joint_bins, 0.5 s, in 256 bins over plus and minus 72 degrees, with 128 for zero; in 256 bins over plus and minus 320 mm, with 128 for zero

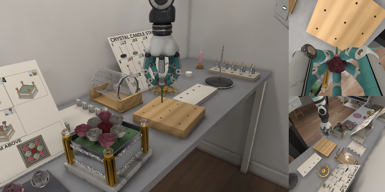R joints -14 38 123 -1 19 -129, 466 103 180, 0 -1 -100, -81 58 0, 30, tips 0 -23 144, 21 -7 144, 13 18 144, -14 19 145, -23 -7 145. Torso joints 880. Base. Camera 242 738 431, 38 -83 -41, -91 -40 -3

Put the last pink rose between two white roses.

101 130 106 128 148 155 25 128 128 128 128 128 128 128 128 128 128 128 128 128 128 128 128 128 128 128
